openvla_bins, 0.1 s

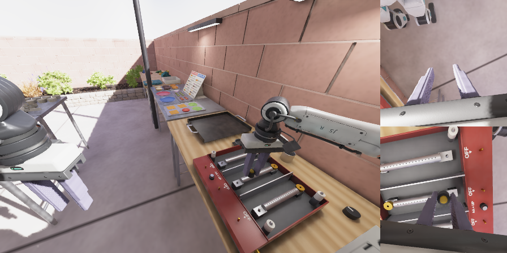R 233 173 484, -1 85 52, -100 2 -5, 29. L -278 183 303, 0 85 53, -100 1 -3, 47. Base. Camera 1380, 0 -85 -52

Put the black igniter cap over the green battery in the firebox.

107 128 133 129 107 114 45 128 128 128 128 128 128 93 128 128 128
